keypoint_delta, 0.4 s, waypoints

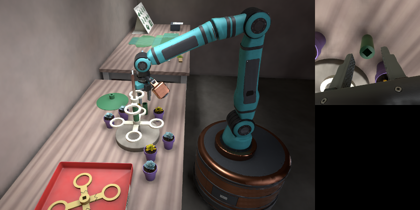R -80 654 1022, 0 100 0, 81 0 59, 47. Base. Camera 747, -1 56 83, 100 1 0

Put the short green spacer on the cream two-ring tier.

R499524499 B500500500
